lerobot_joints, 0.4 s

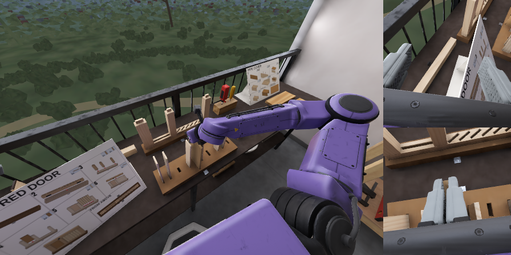R joints 127 64 54 141 36 73 57, 473 -177 1030, 66 10 -74, 15 -99 0, 7. L joints 125 98 74 102 111 80 -82, 490 396 1179, 52 -69 -49, -84 -53 -15, 94. Torso joints 767. Base. Camera 123 -31 1482, 62 -27 -73, -40 -92 0
{"right_j1.pos": 126.8, "right_j2.pos": 64.2, "right_j3.pos": 53.9, "right_j4.pos": 140.6, "right_j5.pos": 35.9, "right_j6.pos": 72.6, "right_j7.pos": 57.0, "right_grip.pos": 8, "left_j1.pos": 125.2, "left_j2.pos": 98.1, "left_j3.pos": 74.4, "left_j4.pos": 102.3, "left_j5.pos": 111.1, "left_j6.pos": 80.2, "left_j7.pos": -81.8, "left_grip.pos": 100, "t1.pos": 766.6, "forward.pos": 0.0, "left.pos": 0.0, "turn_left.pos": 0.0}

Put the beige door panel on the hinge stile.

{"right_j1.pos": 131.6, "right_j2.pos": 63.7, "right_j3.pos": 58.3, "right_j4.pos": 136.7, "right_j5.pos": 47.8, "right_j6.pos": 72.6, "right_j7.pos": 48.0, "right_grip.pos": 0, "left_j1.pos": 125.2, "left_j2.pos": 98.1, "left_j3.pos": 74.3, "left_j4.pos": 102.2, "left_j5.pos": 111.2, "left_j6.pos": 80.2, "left_j7.pos": -81.8, "left_grip.pos": 100, "t1.pos": 766.6, "forward.pos": 0.0, "left.pos": 0.0, "turn_left.pos": 0.0}
